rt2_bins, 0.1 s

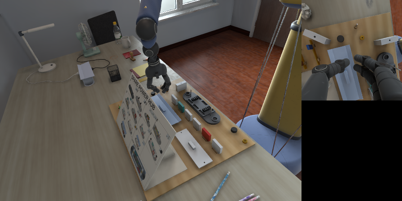R 713 -451 99, -13 -4 -99, -84 53 9, 10, tips 0 -17 176, 15 16 177, -15 16 177. Camera 1191 188 707, -41 -64 -65, -77 62 -13

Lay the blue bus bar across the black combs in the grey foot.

0 144 112 127 128 128 114 233 128 128 128 128 128 128 128 128 128
